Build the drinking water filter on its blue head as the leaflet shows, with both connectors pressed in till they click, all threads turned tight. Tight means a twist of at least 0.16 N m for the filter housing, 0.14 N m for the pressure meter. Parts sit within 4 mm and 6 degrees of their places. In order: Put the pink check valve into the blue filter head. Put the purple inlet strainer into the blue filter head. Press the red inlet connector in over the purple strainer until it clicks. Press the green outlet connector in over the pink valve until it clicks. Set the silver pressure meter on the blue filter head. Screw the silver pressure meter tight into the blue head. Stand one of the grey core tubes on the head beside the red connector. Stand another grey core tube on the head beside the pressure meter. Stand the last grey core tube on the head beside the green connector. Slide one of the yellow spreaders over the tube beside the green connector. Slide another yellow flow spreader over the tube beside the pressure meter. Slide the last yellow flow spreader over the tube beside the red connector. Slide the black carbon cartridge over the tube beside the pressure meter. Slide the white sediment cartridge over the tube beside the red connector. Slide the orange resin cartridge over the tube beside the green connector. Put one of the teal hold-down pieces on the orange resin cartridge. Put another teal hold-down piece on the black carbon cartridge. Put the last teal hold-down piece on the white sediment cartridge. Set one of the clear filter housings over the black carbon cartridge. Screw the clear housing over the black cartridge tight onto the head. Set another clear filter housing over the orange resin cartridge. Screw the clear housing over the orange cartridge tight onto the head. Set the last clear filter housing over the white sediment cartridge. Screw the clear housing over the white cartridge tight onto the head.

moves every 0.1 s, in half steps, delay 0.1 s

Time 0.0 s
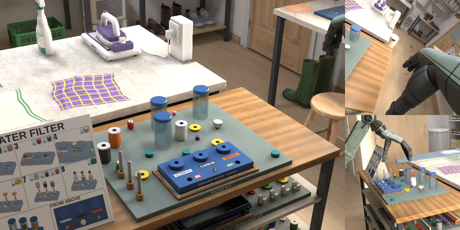C530 R629649604500600500470500596115t519487648i527625649m505626650r484626645e645653517

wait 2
Ri501500500m501500500r500488501
Ri502500500m502500500r500451492
Ri503500500m502500500r502430465
Rm502500500r503442438
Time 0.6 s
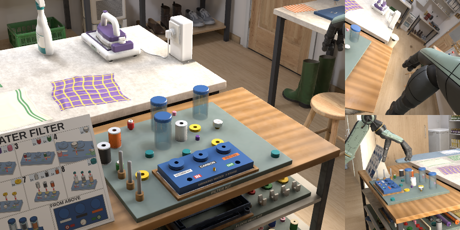C530 R629649604500600500470500596115t519487648i529625649m507626650r483574634e645653517

Rr503474446
hold
Rr500500492
hold
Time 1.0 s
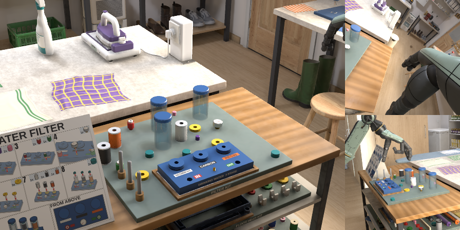C530 R629649604500600500470500596115t519487647i530625649m508626650r486548581e645653517

B504500500
B515500500
B528500500
B539500500
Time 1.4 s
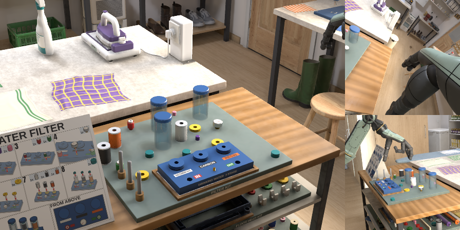C530 R628648609500600501471499596115t519487647i530625649m508626650r486548580e643653523

B547500500
B550500500
B547500500
B539500500
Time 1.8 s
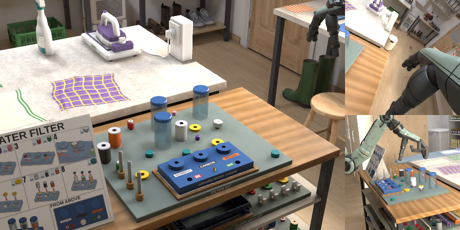C530 R622650628500600500470500596115t519487647i530625649m508626650r486548580e639653538

B528500500
B514500500
hold
hold
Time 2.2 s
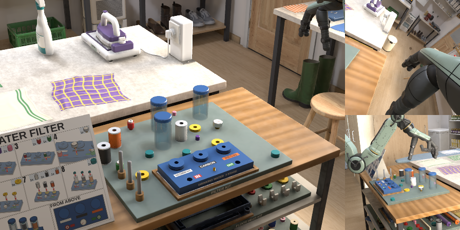C530 R619650638500600500470500596115t519487647i530625649m508626650r486548580e635653550

hold
hold
hold
R475500505500498500500t500502501i500495501m500498500
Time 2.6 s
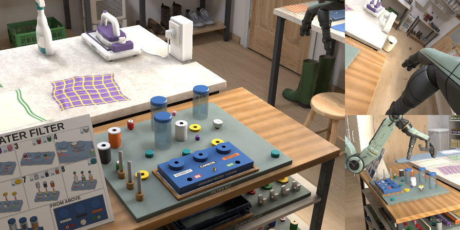C530 R619649637500600500470500596115t519487647i530625649m508626650r486548580e635653550

R449496502500496500500t500505501i500492501m500494500
R424496505500496500500t500508501i500490500m500491500
R404498508500494500500t500511501i500490500m500490500
R392500511500492500500t500510501i500490500m500490500
